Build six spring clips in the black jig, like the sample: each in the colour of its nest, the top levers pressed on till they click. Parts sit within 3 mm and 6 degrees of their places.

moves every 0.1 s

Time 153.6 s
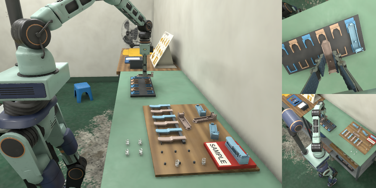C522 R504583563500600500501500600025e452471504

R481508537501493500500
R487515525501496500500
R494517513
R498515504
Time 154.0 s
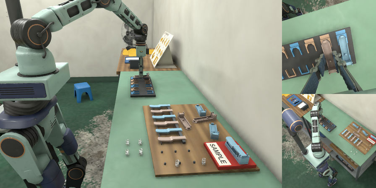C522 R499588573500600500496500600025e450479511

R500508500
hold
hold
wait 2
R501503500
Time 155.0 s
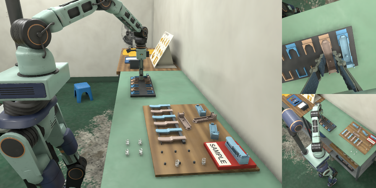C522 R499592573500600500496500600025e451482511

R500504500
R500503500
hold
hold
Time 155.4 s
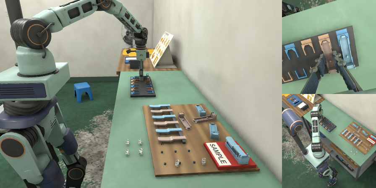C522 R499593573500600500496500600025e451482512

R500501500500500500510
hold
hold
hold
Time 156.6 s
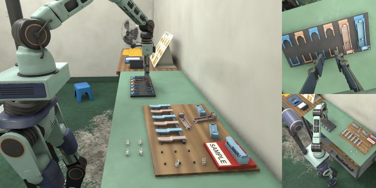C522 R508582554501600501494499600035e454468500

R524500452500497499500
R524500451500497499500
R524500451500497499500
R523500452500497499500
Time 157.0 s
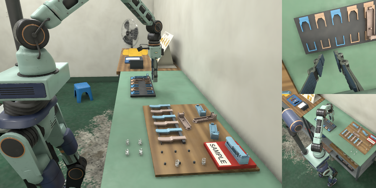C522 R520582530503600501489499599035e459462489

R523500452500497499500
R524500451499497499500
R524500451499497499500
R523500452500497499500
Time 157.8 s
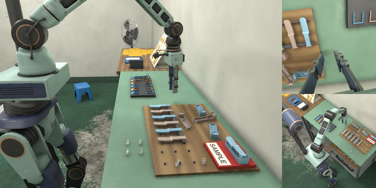C522 R541582488506600502480499598035e469461466

R523500452499497499500
R524500452499497499500
R524501451500497499500
R523500451500497498500
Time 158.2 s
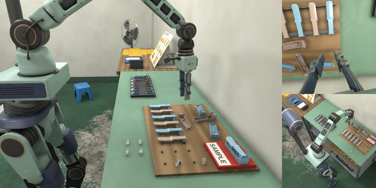C522 R550582469507600502475500597035e473464454

R523500451500497498500
R524500452
R522502456500499499500
R519503462
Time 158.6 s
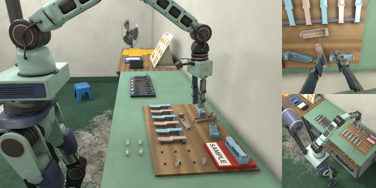C522 R561582446508600503472500596035e478471443

R513506472499499499500
R507511486
R502510497
hold
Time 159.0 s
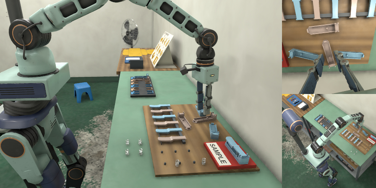C522 R564586441509600502471500596035e480476439

R499501500500500500500
hold
hold
R500508499
R500515498
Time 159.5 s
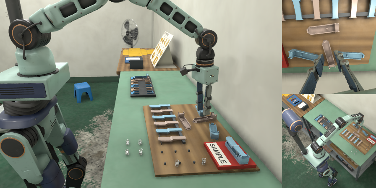C522 R564587441509600502471500596035e480477439

R500518498
R500515499
R499511499
R500507500
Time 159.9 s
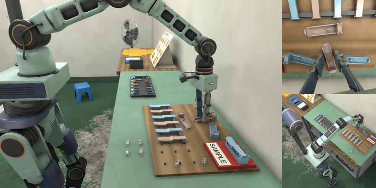C522 R564594440509600502471500596035e482480438

hold
R500501500
R500501500500500500465
hold
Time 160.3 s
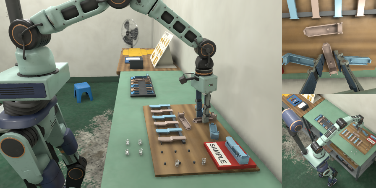C522 R564595440509600502471500596034e482481438

hold
hold
hold
hold
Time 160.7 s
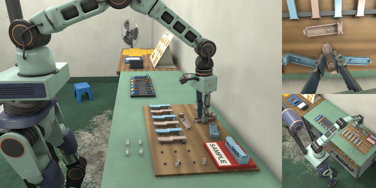C522 R564595440509600502471500596025e482481438

hold
hold
R500489500
R499478502
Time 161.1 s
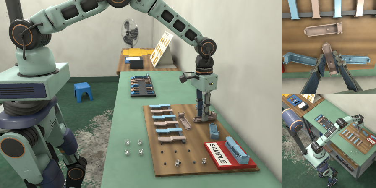C522 R564592440509600502471500596025e482480438

R493471513
R485473527
R479482539500501500500
R475493546500502501500
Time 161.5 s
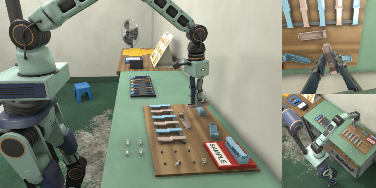C522 R557582453509600502472500596025e476468444

R473500549500502501500
R473500549500503501500
R473500548500503500500
R473500548500504500500
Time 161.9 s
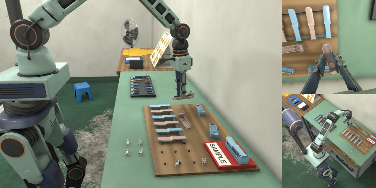C522 R545583474509600502477501597025e471461456

R473500549500504501500
R473499549501503501500
R472500549501503501500
R473500548500503500500
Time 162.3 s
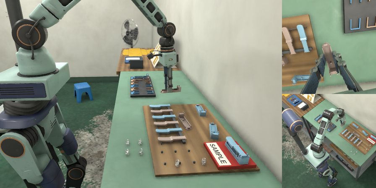C522 R533583495509600502482500598025e465457468

R473500549500503500500
R473500549500504500500
R473500549500504500500
R473500548500503500500
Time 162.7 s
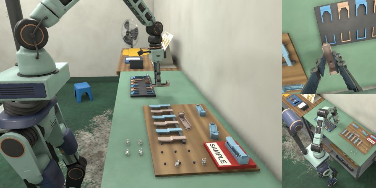C522 R521583517509600501488500599025e458456481

R473500548501503500500
R474500548501504501500
R474500549500504501500
R473500549500503500500
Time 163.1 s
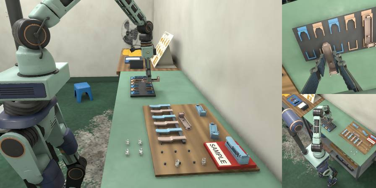C522 R509583538508600500493500600025e452458493

R473500548500502500500
R474501547501502500500
R479508538
R485514528
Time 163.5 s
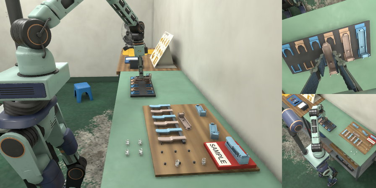C522 R498585556508600500496500600025e445462503

R492517514
R498515504
R501508500
R500503499
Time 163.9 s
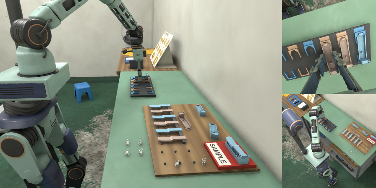C522 R497590559508600501495499600025e446466506

hold
hold
R501503500
R501506500500501500500
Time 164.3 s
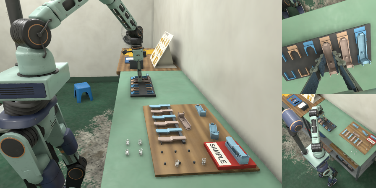C522 R497591559508600501496500600025e446467506

R500506500
R500505500
R500504500
R500504500
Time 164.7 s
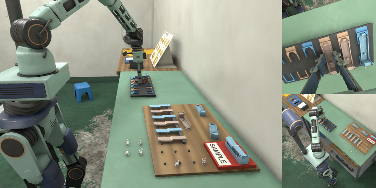C522 R497593559508600501496499600025e446468507

hold
R500501500
hold
hold
R500501500499500500510
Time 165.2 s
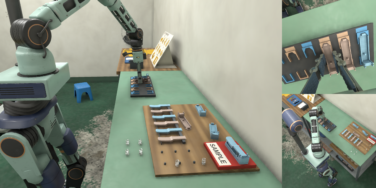C522 R497593559508600501496500600025e446468507

hold
R500500500
hold
R500494500
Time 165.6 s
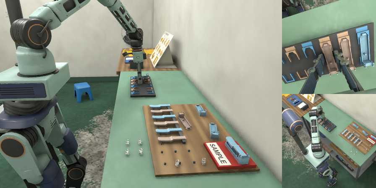C522 R497593559508600500496500600035e446469508

R500486500
R504478494500499500500
R512473484500498500500
R521478472500495501500
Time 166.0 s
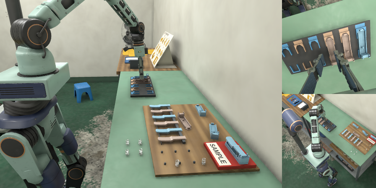C522 R500585556509600500495500600035e446463504

R527489463500491501500
R530498458499486500500
R531501457499482500500
R531500458499479501500
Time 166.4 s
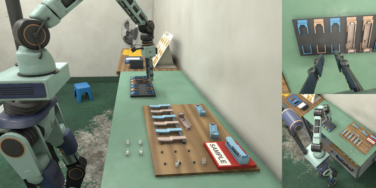C522 R512582538508600501475501597035e454459492

R531500457499478501500
R531500457499477500500
R530500458498478500500
R531500457498477501500
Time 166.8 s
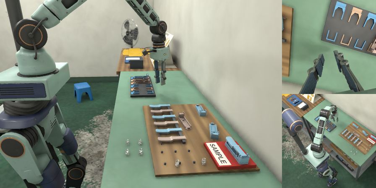C522 R528582517507600502441503581035e463460479

R531501458499477501500
R532500457499478501500
R531500457499478501500
R530500458499478501500
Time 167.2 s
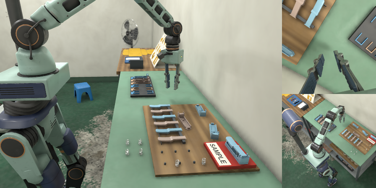C522 R541582499504600502417502556035e472465465

R531501457499477501500
R531500457499477501500
R531500457498478501500
R531500458498479501500
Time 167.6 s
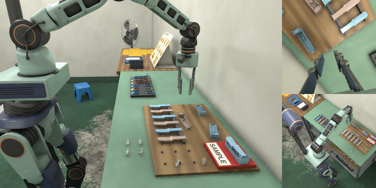C522 R555582480501600501403501525035e479473453

R531501459499481501500
R529502461499485500500
R524504466499490500500
R516506477500494500500
